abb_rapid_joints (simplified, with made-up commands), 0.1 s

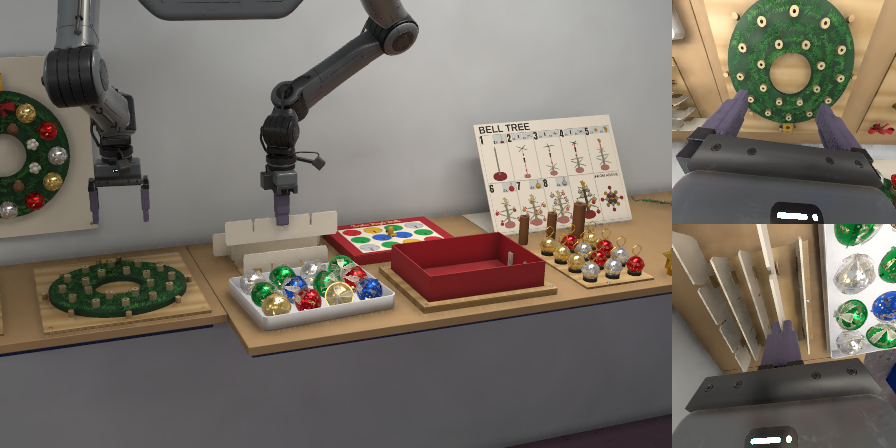R joints 46 32 -114 102 -46 -45 50, 203 -138 125, 0 0 -100, -99 -17 0, 2. L joints -52 3 -10 123 16 -70 -7, 119 220 179, 0 0 -100, 0 100 0, 94. Torso joints 705. Base. Camera -1883 118 818, 93 -17 -32, -18 -98 0
T_ROB_R: MoveAbsJ [46.3,31.9,-114.1,102.2,-46.0,-44.9,50.2], v10, fine, tool0;
T_ROB_R: g_MoveTo 2.2;
T_ROB_L: MoveAbsJ [-51.9,3.4,-9.6,122.8,16.4,-70.3,-6.9], v10, fine, tool0;
T_ROB_L: g_MoveTo 94.0;
Set_torso [705.2];
Set_base [0.0,0.0,0.0];

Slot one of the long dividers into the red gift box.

T_ROB_R: MoveAbsJ [47.7,37.3,-114.2,109.4,-48.0,-46.7,51.4], v300, fine, tool0;
T_ROB_R: g_MoveTo 0.0;
T_ROB_L: MoveAbsJ [-51.9,3.5,-9.8,122.8,16.6,-70.3,-6.9], v10, fine, tool0;
Set_base [0.1,0.0,0.0];
